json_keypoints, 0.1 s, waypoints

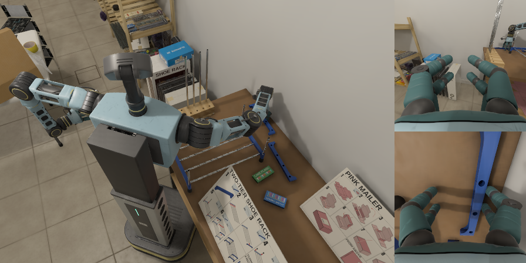R 560 -433 18, 0 0 -100, 70 -72 0, 84, tips 19 -48 131, 19 52 132, -19 49 131, -19 -49 131. L 226 417 179, 87 -50 1, -50 -87 -1, 26, tips 19 21 131, 19 -21 131, -19 -21 131, -19 21 131. Base. Camera -509 -432 1273, 56 20 -81, 33 -95 -1
{"right": {"points": [559.9, -432.9, 137.7, 523.7, -395.7, 17.6, 596.5, -470.3, 17.7], "thumb": [18.6, -48.3, 131.5], "index": [18.6, 52.2, 131.7], "middle": [-18.6, 49.3, 131.2], "ring": [-18.6, -49.1, 131.3]}, "left": {"points": [121.8, 476.7, 177.8, 214.2, 396.8, 179.1, 237.2, 436.6, 179.6], "thumb": [18.7, 21.0, 131.2], "index": [18.6, -21.3, 131.1], "middle": [-18.6, -20.7, 130.8], "ring": [-18.6, 20.7, 130.8]}, "base": [0.0, 0.0, 0.000]}

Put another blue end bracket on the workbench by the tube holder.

{"right": {"points": [560.0, -433.4, 137.7, 527.0, -399.3, 17.8, 593.1, -466.7, 17.6], "thumb": [18.5, -41.8, 131.4], "index": [18.6, 49.2, 131.7], "middle": [-18.6, 42.0, 131.2], "ring": [-18.6, -43.0, 131.3]}, "left": {"points": [121.9, 477.1, 178.1, 214.4, 397.2, 178.9, 237.3, 437.0, 179.4], "thumb": [18.7, 20.9, 131.2], "index": [18.6, -21.0, 131.1], "middle": [-18.6, -20.8, 130.8], "ring": [-18.6, 20.9, 130.7]}, "base": [-0.1, 0.0, 0.000]}
